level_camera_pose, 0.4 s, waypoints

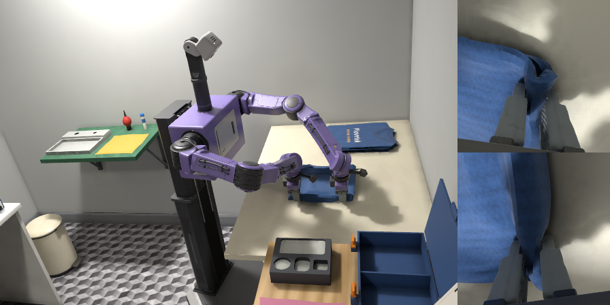R 125 1051 1544, 7 97 25, -26 26 -93, 19. L 312 1051 1491, 7 97 25, -26 26 -93, 19. Base. Camera 1068, -8 45 89, 99 17 0
R531763636507597525474526407019 L578763623507597525474526407019 B500500500

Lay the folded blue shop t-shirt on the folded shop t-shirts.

R531763637508596528475529408008 L578763623508596528475529408006
